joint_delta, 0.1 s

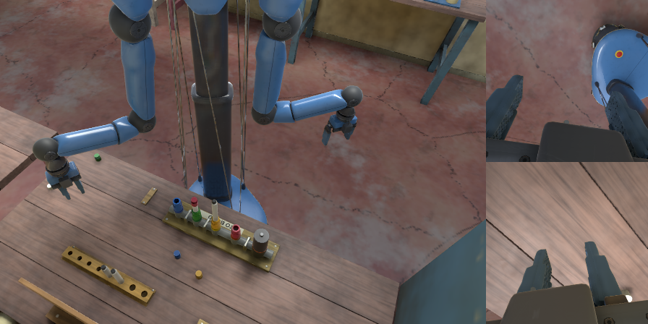R joints 58 1 104 5 -105 -84, 289 -512 100, 7 4 -100, 47 -88 0, 40. L joints 85 -9 122 0 -113 -70, 105 500 142, 0 0 -100, 26 -97 0, 94. Torso joints 835. Base. Camera 981 23 1135, -61 7 -79, 7 100 3

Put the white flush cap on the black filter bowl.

R557534430480536436500 B500500500
